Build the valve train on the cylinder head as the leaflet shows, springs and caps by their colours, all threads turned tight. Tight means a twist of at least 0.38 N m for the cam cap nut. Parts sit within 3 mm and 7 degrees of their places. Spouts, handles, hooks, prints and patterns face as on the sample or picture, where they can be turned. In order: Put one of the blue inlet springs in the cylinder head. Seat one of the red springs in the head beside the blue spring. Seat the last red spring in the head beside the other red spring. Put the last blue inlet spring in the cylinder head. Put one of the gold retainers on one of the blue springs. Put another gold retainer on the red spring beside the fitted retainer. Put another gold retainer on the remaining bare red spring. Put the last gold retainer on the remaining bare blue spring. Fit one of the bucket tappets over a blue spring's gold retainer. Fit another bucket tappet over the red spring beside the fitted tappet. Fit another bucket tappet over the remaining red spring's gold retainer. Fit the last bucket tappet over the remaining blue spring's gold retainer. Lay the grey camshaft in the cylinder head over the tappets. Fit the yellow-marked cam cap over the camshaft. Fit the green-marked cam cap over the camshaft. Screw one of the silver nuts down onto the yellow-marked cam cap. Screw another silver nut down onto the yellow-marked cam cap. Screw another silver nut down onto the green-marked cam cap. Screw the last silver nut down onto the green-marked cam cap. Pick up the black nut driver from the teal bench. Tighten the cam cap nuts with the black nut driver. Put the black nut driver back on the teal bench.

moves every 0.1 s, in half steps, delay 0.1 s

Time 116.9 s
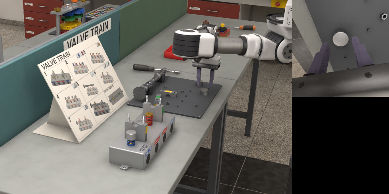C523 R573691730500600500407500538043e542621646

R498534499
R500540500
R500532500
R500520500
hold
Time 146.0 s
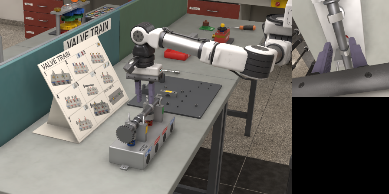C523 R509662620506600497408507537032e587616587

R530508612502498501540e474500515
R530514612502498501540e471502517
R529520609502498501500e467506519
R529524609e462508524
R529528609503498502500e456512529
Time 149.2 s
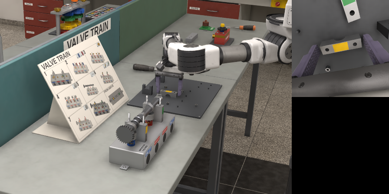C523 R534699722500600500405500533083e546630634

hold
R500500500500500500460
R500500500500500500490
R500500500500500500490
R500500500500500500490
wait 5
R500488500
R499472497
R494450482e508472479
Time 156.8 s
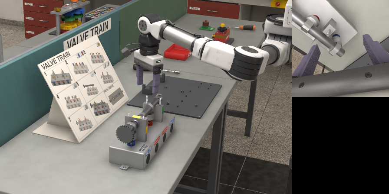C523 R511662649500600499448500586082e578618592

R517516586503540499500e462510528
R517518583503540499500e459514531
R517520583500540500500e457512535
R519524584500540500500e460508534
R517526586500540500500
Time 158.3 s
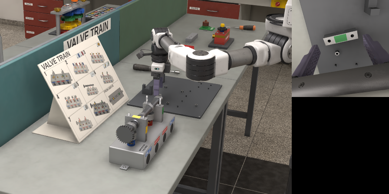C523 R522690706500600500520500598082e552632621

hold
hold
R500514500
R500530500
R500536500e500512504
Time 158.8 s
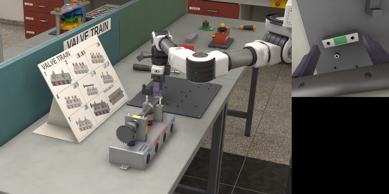C523 R522694706500600500520500598082e552635621

R500530500
R500518500
hold
hold
R500498500500500500460
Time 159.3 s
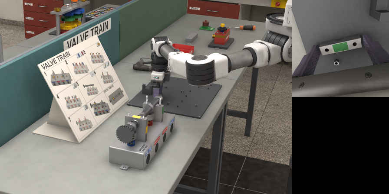C523 R522699706500600500520500598082e552636621

R500498500500500500460
R500500500500500500460
hold
R500500500500500500460
R500500500500500500490
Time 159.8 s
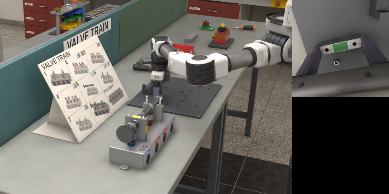C523 R522699706500600500520500598072e552636621

R500500500500500500490
R500500500500500500490
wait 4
R500488500
R499470497
R496446479500498500500
R494430456500494500500
R493428439500482500500e528460454
R494436430498470499500e535460451
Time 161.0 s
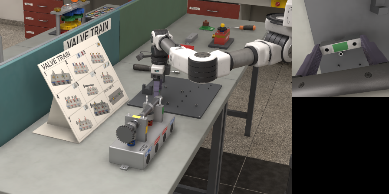C523 R522689702499600500518500598072e554632618

R493448432498464499500
R493458439501462498500
R492464444500460500500
R494468445498460499500
R494470445498462499500e532478468
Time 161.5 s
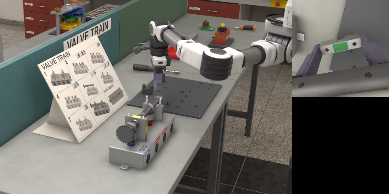C523 R520675684500600500484500599072e564624604

R493472446500462500500
R494474445500460500500
R494474445500460500500
R494474445500460500500
R493476446498460499500e532480475
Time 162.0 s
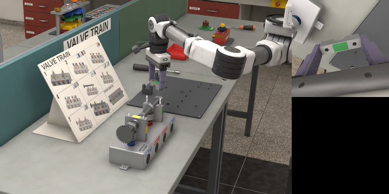C523 R519668670500600500451500587072e572620597

R493478446498460499500
R494478445500460500500
R494480445500462500500
R494480445500462500500
R495482443498460499500e530488481
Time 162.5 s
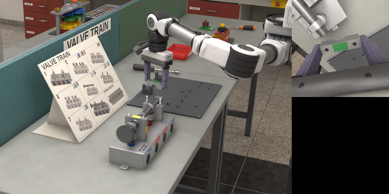C523 R518662657500600500425500567072e579617592

R495484440500462500500e532484482
R492486429500468500500e535486482
R491492424500474500500e535494482
R495502440500484500500
R496512465
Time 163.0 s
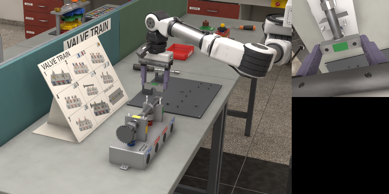C523 R516659640500600500409500541072e588615587

hold
R500504496
hold
R500500500
hold
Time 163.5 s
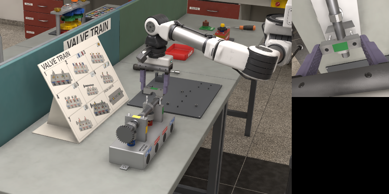C523 R516660635500600500408500538072e590616586

hold
hold
R498500499
hold
R499500502
hold
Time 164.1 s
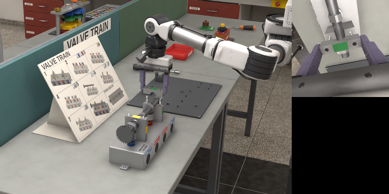C523 R515660635500600500408500538072e589616586

hold
R500510500
R502520501
R502532501
R502534501
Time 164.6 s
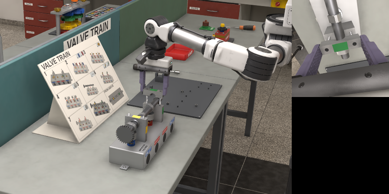C523 R515662636500600500408500538072e589617586

R500530500
R500522500
R500516500
R500514500e500502500
Re500500500
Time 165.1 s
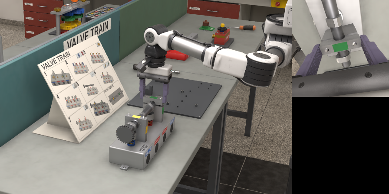C523 R515669636500600500408500538072e590621585

hold
R500502500
hold
R500502500500500500510
hold
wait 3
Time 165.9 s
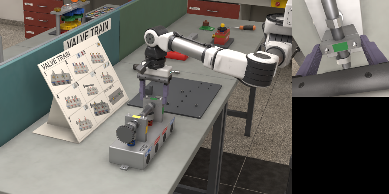C523 R515670636500600500408500538077e590622585

hold
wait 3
R500488500
R501472503
R504458517500498500500
R510456534500494500460e490470508
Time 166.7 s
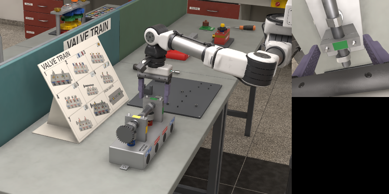C523 R516668636500600500408500538082e590620585

R514474553501484498460e484476511
R518494565501472498460e476482516
R517510564500464500500
R515516556500462500460
R513520551501462498466
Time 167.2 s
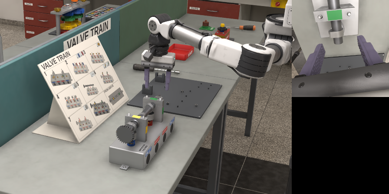C523 R519663649500600500402500521055e585615588

R514522549501460498500
R513524551501460498500e476498516
R513526551500460500500e475498518
R514526549500460500500e475500518
R514528549500460500500e475504518
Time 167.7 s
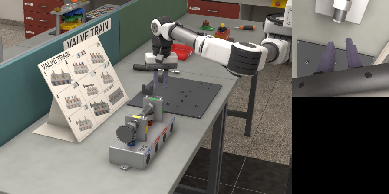C523 R522669662500600500401500486021e579615592

R513530548501462498500e475502518
R513530551501462498500
R513530551500460500500
R513532551500460500500
R513534548500460500500
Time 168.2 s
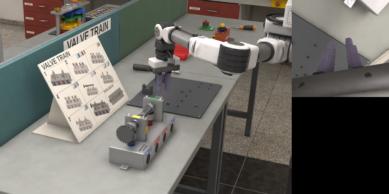C523 R526676675500600500412500452021e572616598

R514534549501460498500
R515536552500460500500
R516538554500462500500e465510535
R516544562500468500500e462514538
R518546563501476498500e462518542
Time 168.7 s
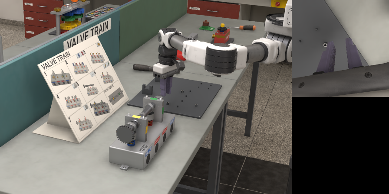C523 R529686688500600500434500425021e563620605

R515540552501486498500
R510524534500494500500
R504510517
hold
hold
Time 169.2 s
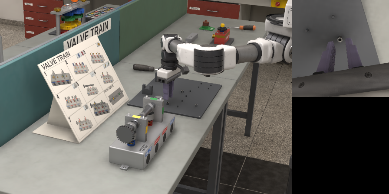C523 R532694699500600500444500417021e556624614

hold
hold
R501500498
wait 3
R502514501
R502528501
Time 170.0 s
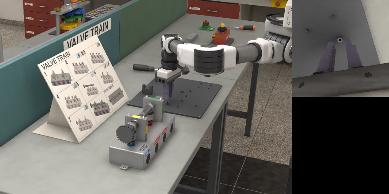C523 R532694699500600500444500417021e557624613

R502532501
R500526500
R500516500
hold
hold
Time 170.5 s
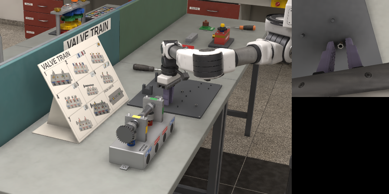C523 R532700699500600500444500417021e556627614

R500500500500500500479
hold
hold
hold
hold
hold
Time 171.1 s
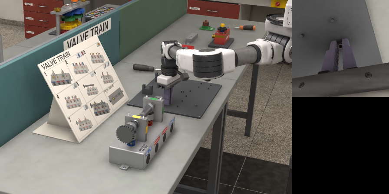C523 R532701699500600500444500417010e556628614

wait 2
R500488500
R499470497
R494444487e510464487
R490424475500498500500
R481416451500492500500
R474420432500486500500
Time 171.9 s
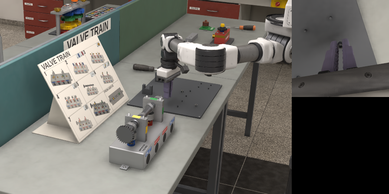C523 R531688696500600500444500417010e560619609

R469434425500476500500
R471448426498466499500e543470461
R474462432498462499500e539472468
R477470439500462500500e536476473
R476474443500460500500
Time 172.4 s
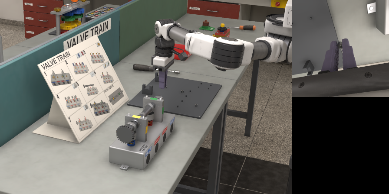C523 R524673677500600500468500405010e571612599

R476478443500460500500
R476480443498460499500
R479480442498462499500
R478482444500462500500e527486484
R479484442500462500500e526486485
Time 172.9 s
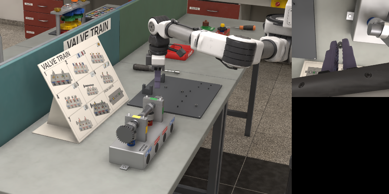C523 R519668664500600500499500400010e577610595

R477484441500460500500e526488485
R476484443500460500500e521490489
R476486443500462500500e521490489
R478488444498462499500
R479490442498460499500
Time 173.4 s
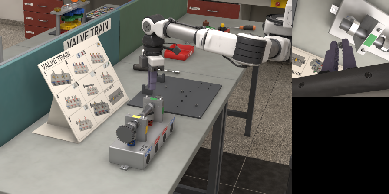C523 R513663647500600500537500407010e584607591

R479490442499460502500
R477490441499462502500
R476490443500462500500e512490496
R478492444500462500500e508488498
R479492442500460500500e506492499
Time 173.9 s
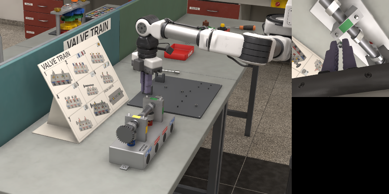C523 R508661634500600500564500423010e586606590

R479494442500460500500e503496499
R477494441500462500500e502494501
R474494435498462499500
R472496427498464499500
R469498420499470502500
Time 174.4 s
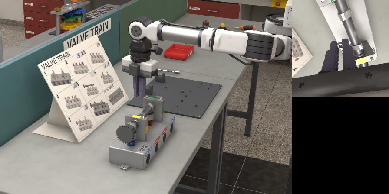C523 R501659617501600500588500453010e587605590

R468502419499480502500
R476506436500488500500e488506504
R485508460
R493504481497500501500
hold
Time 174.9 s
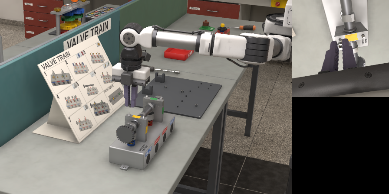C523 R495660601500600501594500466010e585607590

R499500502
hold
hold
hold
R500510500
R499520502
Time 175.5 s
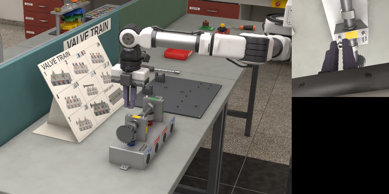C523 R495660601500600500594500465010e585607590

R499526502
R500522500
R500518500
R500516500
hold
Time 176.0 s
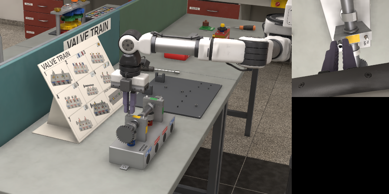C523 R495665601500600500594500465010e584609590

hold
R501506498503522499500
R501504498500546500500e501504498
R500504500500574500500
R500504500500594500500e498510499
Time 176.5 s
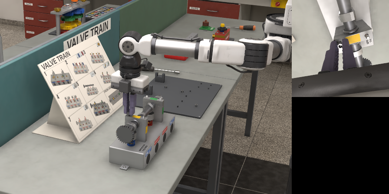C523 R495665601500600500587500451010e584610590

R500504500500606500500
R500504500500610500500e498510499
R500504500500610500500
R500504500500610500500e501510498
R500504500500608500500
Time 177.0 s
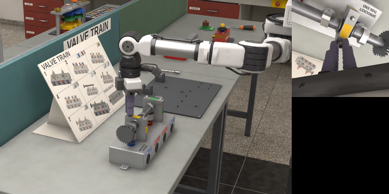C523 R495666601500600500516500401010e584613589

R500504500500608500500e498510499
R499504502502610501500e498508499
R499504502500610500500
R499504502500610500500e500506500
R499504502500610500500
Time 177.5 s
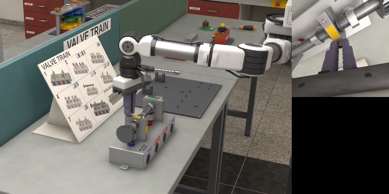C523 R495666601500600500429500430010e584615589

R499504502502610501500e501508498
R501504503502610501500
R501504503500608500500e501506498
R501504503500608500500
R501504503500610500500e500504500
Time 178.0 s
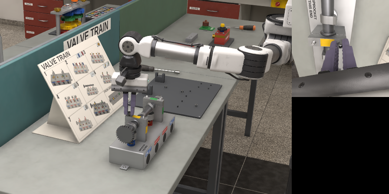C523 R495666601500600499402500518010e584617589

R501502503500610500500
R501502503500610500500
R502502501501606498500e497504501
R502502501501588498500
R502502501500564500500
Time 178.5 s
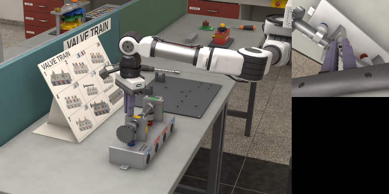C523 R495666601500600500466500594010e584618589

R502502501500536500500
hold
R502502501501504498500
hold
hold
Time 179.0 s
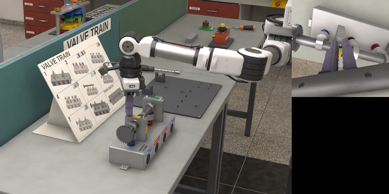C523 R495666601499600500487500599010e584619589

R502502501500500500510
R502502501500500500507
hold
R502502501501500498500
hold
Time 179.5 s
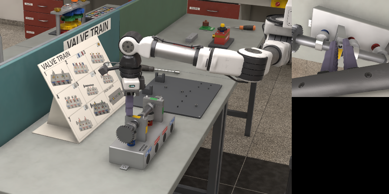C523 R495666601500600500488500599016e584619589

hold
R500500500500496500500
R500500500500478500500
R500500500500456500500e500492500
R500500500500426500500
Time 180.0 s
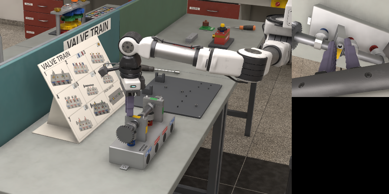C523 R495666601500600500478500597017e584619589

R500500500500404500500
R500502500500392500500e500498500
R500500500500390500500
R500500500501390498500e502490501
R500500500501390498500
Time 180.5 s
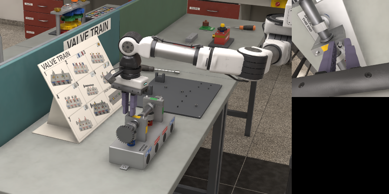C523 R495666601500600500411500545017e584618589

R500500500500390500500e502488501
R500500500500390500500
R501498498500390500500
R500498500501390498500e499490502
R500502500501390498500
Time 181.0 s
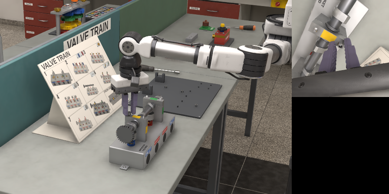C523 R495666601500600500413500451017e584616589

R500500500500390500500
R502500501498390499500e502490501
R500500500499390497500
R500500500501390498500e501486503
R500502500500392500500
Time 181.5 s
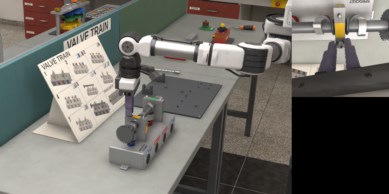C523 R495666601501600500492500400017e584614589

R500500500500392500500
R500500500500390500500e502490501
R500500500500390500500
R500500500500390500500e501482503
R500500500501390498500
